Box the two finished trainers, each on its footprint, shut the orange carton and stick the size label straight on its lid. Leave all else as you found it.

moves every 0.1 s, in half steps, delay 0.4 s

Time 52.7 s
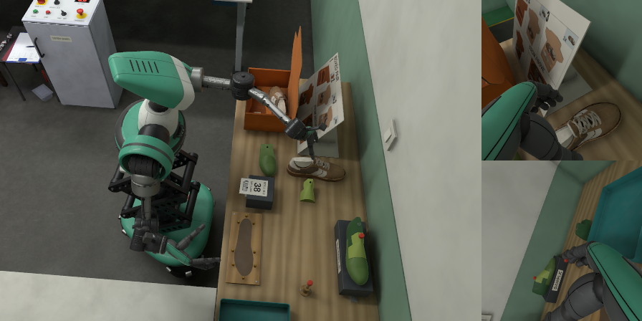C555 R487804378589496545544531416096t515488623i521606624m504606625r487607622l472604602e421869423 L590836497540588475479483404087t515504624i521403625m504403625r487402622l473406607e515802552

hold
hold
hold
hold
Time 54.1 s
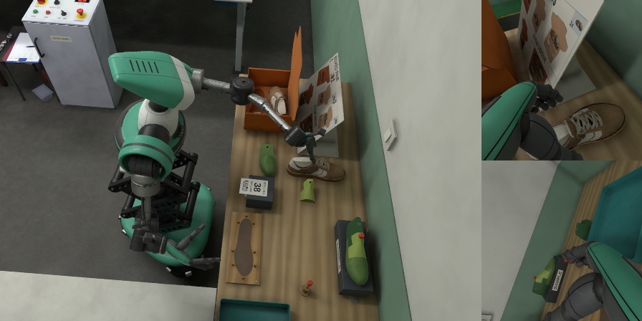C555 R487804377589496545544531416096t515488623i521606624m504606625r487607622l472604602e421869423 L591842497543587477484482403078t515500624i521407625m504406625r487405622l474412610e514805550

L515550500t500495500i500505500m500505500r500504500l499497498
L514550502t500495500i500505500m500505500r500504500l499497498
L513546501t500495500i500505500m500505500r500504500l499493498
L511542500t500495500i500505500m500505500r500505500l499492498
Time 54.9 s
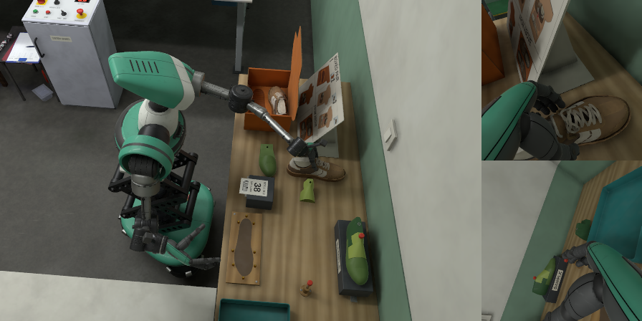C555 R487804377589496545544531416096t515488623i521606624m504606625r487607622l472604602e421869423 L596859497543587477484482403057t515489624i521419625m504417625r487414622l473416611e512813544

Lt500493499i500504500m500502500r500501500
Li500507500m500503500
L501504498i500508500m500504500
Lt500492499i500508499
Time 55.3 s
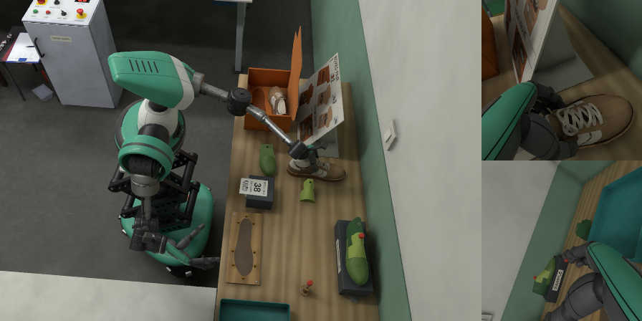C555 R487803378589496545544531416096t515488623i521606624m504606625r487607622l472604602e421869423 L597862497544587477484483403052t515485624i521421625m504418625r488419622l472410609e512814542

Lt500491499r500502500
Lt500489499i500508499m500503500
hold
L500498496t501487498i499510499m500505499r500503500
L498490495t501486498i499511499
L493476491t501485498i499512499m500506499e505482504
L487456488t501483497i500512498r500503499
L482436486t502482497i500512498m500506499r500503499
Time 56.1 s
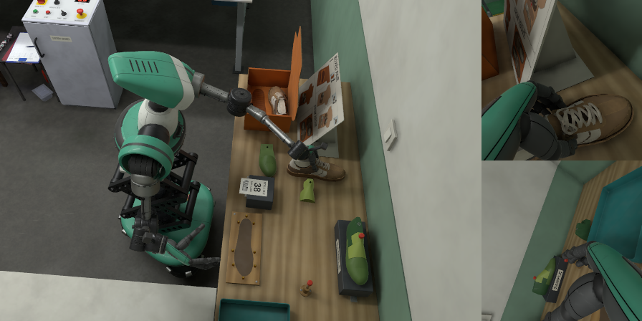C555 R487803378589496545544531416096t515488623i521606624m504606625r487607622l472604602e421869423 L597863497543587477484483403047t515483624i521422625m504420625r488419622l472410609e512814542

L478420485t502481496i500513498m500506499r500504499e507460505
L476412484t502480496i500514498m500506499r500503500l500501500e506452502
L475410481t502479495i500515497m500507499e503452499
L473414482499502502500t502477495i500515497m500507499r500503500e499458502
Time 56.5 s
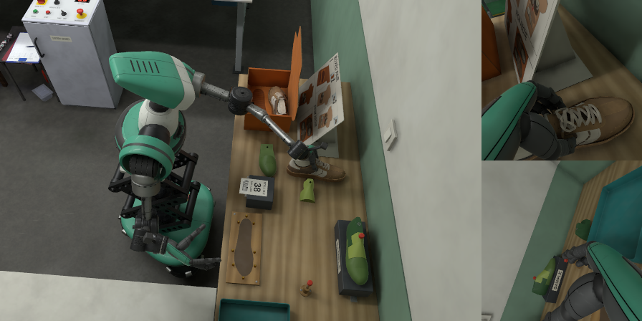C555 R487804377589496545544531416096t515488623i521606624m504606625r487607622l472604602e421869423 L596858495543587477484482403043t515481624i521424625m504422625r488421621l472410609e513810543

L467416485499508502500t502476494i500516497m500508499r500504500l500502500e500462515
L456418491500520500500t502475493i500516496e509466542
L443426496500532500500t502474493i499518496m501509498r500504500e511474569
L429436504500544500500t503473492r500504499l500502500e510482591
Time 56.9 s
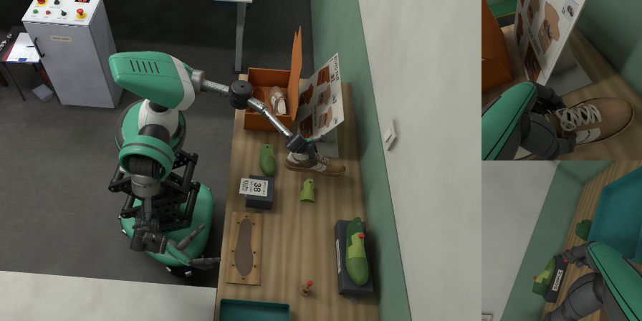C555 R487804377589496545544531416096t515488623i521606624m504606625r487607622l472604602e421869423 L591841492543587477484482403040t515479624i521426626m504424625r488423621l473411609e513801544

L415442508500556500500t503472491i499519495m501509497r500505499e505486604
L402448512500564500500e499492608
L396450511499566502500t503471491i500520495m500509498l500502500e493496603
L397452514499568502500t503471490m500509498e487498596
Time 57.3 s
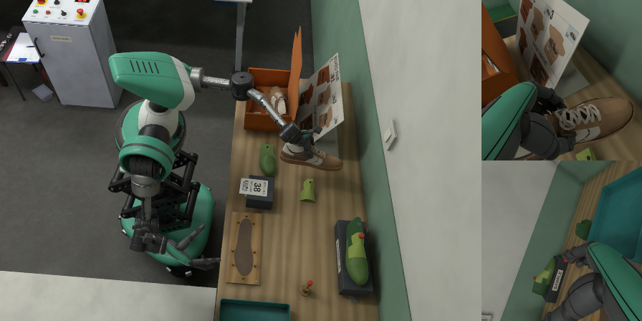C555 R487804377589496545544531416096t515488623i521606624m504606625r487607622l472604602e421869423 L582826490539587471469482406037t515478624i521427625m504425625r487424622l473413609e515795556

L398448517499568502500t503470489i500520494r500504499l500502500e482496586
L408448519500564500500e480496576
L420454515500556500500t503469488i499521493m500509497r500504499l500502500e481494557
L439464512501544503500
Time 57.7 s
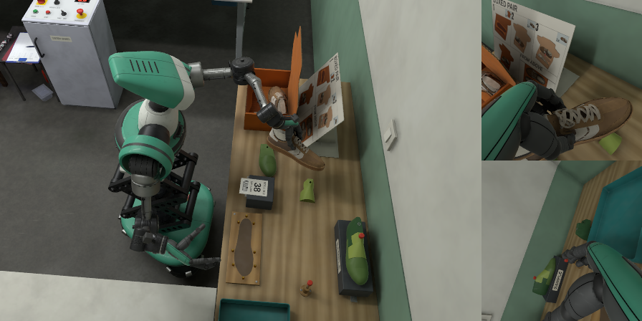C555 R487804378589496545544531416096t515488623i521606624m504606625r487607622l472604602e421869423 L562816492524587457433482428034t516476624i521428625m504427625r487426621l473416609e514794576

L458472507499530502500t503468488i500522493m500510497r501504500l500502500
L474484505499518502500
Lt503465486i500525492m501512497r501504500l500502500
Lt503464485i499526492r500506499l500502500
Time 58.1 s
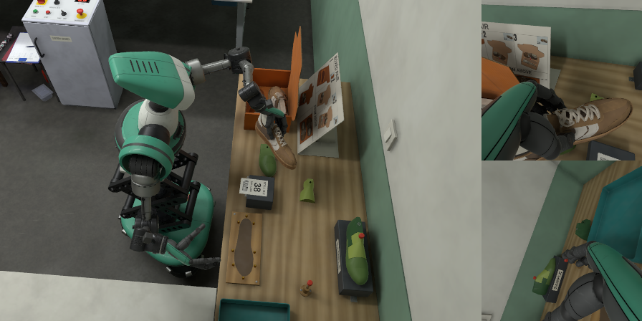C555 R487803378589496545544531416096t515488623i521606624m504606625r487607622l472604602e421869423 L544807496505587451410483460031t516474623i520429625m504427625r487427621l473418609e511793589

Lt503463484i499526491m501513496l500502500
Lt503462483i499526491r500506499l500503500
E498499
Lt503461482i499526490r500506499l500503500 E481493
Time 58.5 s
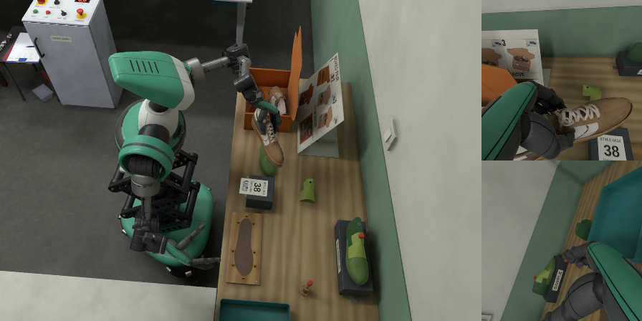C555 R487804377589496545544531416096t515488623i521606624m504606625r487607622l472604602e421869423 L539804496499587451406482470029t516473624i521430625m504428625r488428622l473420609e510794591

E452482
E419470
Lm500512496r500506498l500503500 E398462
E398462
